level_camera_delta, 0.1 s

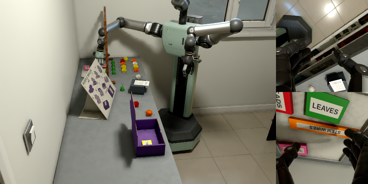R -356 916 2102, -23 97 -3, 37 6 -93, 93, tips 0 -56 145, 23 54 147, 0 54 147, -23 54 147. L 370 784 1681, 1 100 0, -57 0 -82, 49, tips 0 34 145, 23 -33 146, 0 -32 146, -23 -32 146. Base. Camera 981, 1 49 87, 100 -1 0

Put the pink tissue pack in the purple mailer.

R469504520496505499501t500500500i500500500m500500500r500500500 L500500500500500500501t500500500i500500500m500501500r500500500 B500500500
